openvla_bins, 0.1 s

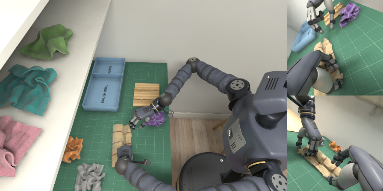R -38 176 1125, -41 78 47, -80 -7 -59, 32, tips 15 23 124, 24 70 126, 6 71 125, -10 40 66, -21 39 60. L -77 331 1075, 0 60 80, 6 80 -60, 30, tips 15 -25 124, 24 -70 125, 6 -70 125, -10 -40 66, -21 -39 59. Base. Camera 1840, 0 -63 -78

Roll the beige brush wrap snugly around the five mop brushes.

128 128 128 128 128 128 85 128 128 128 128 128 128 128 128 128 128 128 128 128 128 128 128 127 129 128 128 128 62 128 127 128 128 130 128 128 128 128 128 128 128 128 128 128 128 128 128
